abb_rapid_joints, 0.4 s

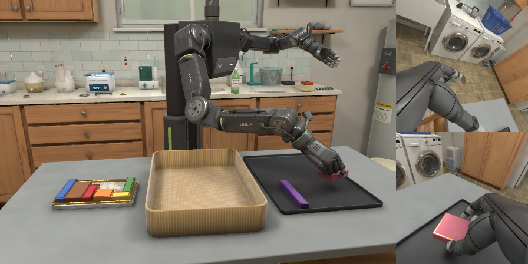R joints 24 27 -4 74 38 -50 34, 640 -335 863, 28 50 -82, 87 -49 0, 28, tips 12 11 105, 12 68 106, 5 36 60, -8 35 52, -18 33 48. L joints 58 78 -53 132 54 -46 135, 510 196 1155, 41 -85 -33, -78 -52 36, 81, tips 13 10 103, 18 -89 104, 3 -89 105, -11 -90 102, -24 -88 86. Torso joints 767. Base. Camera 728 -1222 1221, -50 82 -29, 85 52 -1
T_ROB_R: MoveAbsJ [24.1,27.3,-3.9,73.5,38.3,-49.8,33.9], vmax, fine, tool0;
T_ROB_R: g_MoveTo 28.5;
T_ROB_R: Set_thumb [12.4,11.3,104.8];
T_ROB_R: Set_index [12.4,68.4,105.7];
T_ROB_R: Set_middle [5.3,36.4,59.5];
T_ROB_R: Set_ring [-8.1,34.7,52.3];
T_ROB_R: Set_little [-18.3,32.8,47.8];
T_ROB_L: MoveAbsJ [57.8,77.8,-52.6,132.2,54.4,-45.8,135.4], vmax, fine, tool0;
T_ROB_L: g_MoveTo 80.6;
T_ROB_L: Set_thumb [12.7,10.3,103.3];
T_ROB_L: Set_index [17.8,-89.0,104.3];
T_ROB_L: Set_middle [3.3,-89.5,105.3];
T_ROB_L: Set_ring [-10.6,-90.1,102.1];
T_ROB_L: Set_little [-23.6,-87.9,85.7];
Set_torso [766.7];
Set_base [0.0,0.0,0.0];

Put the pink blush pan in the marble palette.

T_ROB_R: MoveAbsJ [23.3,28.4,-3.0,77.5,37.8,-52.7,36.1], vmax, fine, tool0;
T_ROB_R: g_MoveTo 13.6;
T_ROB_R: Set_thumb [12.5,14.2,104.6];
T_ROB_R: Set_index [12.6,65.6,105.7];
T_ROB_R: Set_middle [5.3,36.3,59.8];
T_ROB_R: Set_ring [-8.2,34.7,52.1];
T_ROB_R: Set_little [-18.1,32.8,47.7];
T_ROB_L: MoveAbsJ [57.8,77.8,-52.6,132.2,54.3,-45.8,135.4], vmax, fine, tool0;
